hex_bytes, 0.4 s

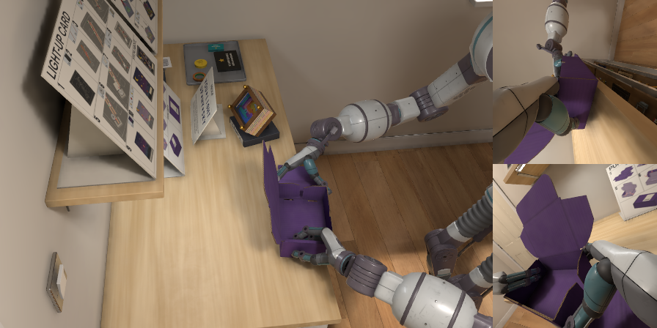R 182 1221 1082, 8 48 -87, -99 -3 -11, 119, tips 17 -33 140, 30 146 141, 6 146 145. L 159 1219 861, -80 56 20, -14 15 -98, 6, tips 18 -52 152, 30 -78 154, 6 -78 155. Base. Camera 2063, 1 71 71, 100 -1 0

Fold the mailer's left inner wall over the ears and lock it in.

8008008008008008000008028108038007E2810800800800800800800800800800FFF800800800800800800800800800800800800
